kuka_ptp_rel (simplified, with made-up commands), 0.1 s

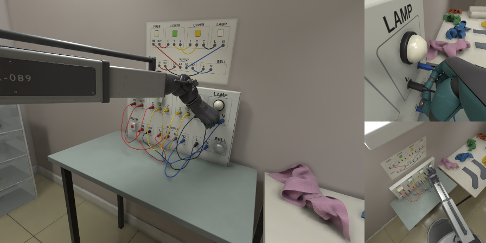R joints 1 87 156 -25 -49 95, 838 -53 975, 54 30 -79, 32 -94 -14, 0, tips 16 41 102, 21 51 99, 7 33 70, -8 29 64, -17 31 57. Torso joints 667. Base. Camera 239 -446 1191, 70 65 -29, 70 -71 8

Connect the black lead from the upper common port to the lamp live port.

PTP_REL {A1 0.10, A2 0.02, A3 -4.1, A4 0.08, A5 0.05, A6 -0.12}
SET_thumb({thumb_x -0.3, thumb_y -8.3, thumb_z 3.1})
SET_index({index_x -1.6, index_y 8.7, index_z 4.0})
SET_middle({middle_x -0.5, middle_y 0.5, middle_z 4.1})
SET_ring({ring_x -0.1, ring_y 0.5, ring_z 5.1})
SET_little({little_x 0.0, little_y 0.5, little_z 4.6})
